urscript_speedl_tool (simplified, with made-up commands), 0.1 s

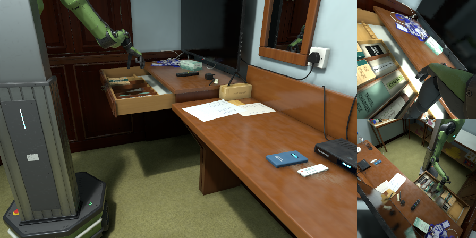R -294 354 1723, -1 99 -16, 76 11 63, 91, tips 15 -6 125, 24 100 125, 7 99 126, -10 40 66. Base. Camera 1226, 0 39 92, 100 0 0

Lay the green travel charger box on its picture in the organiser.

speedl(in_tool([-0.009, 0.059, -0.074, -0.34, -0.36, -0.79]), a=5)
rq_move(4)
set_thumb([-0.001, -0.012, 0.000])
set_index([0.000, 0.013, 0.000])
set_middle([0.000, 0.000, 0.000])
set_ring([0.000, 0.000, 0.000])
set_base([0.000, 0.000, 0.00])
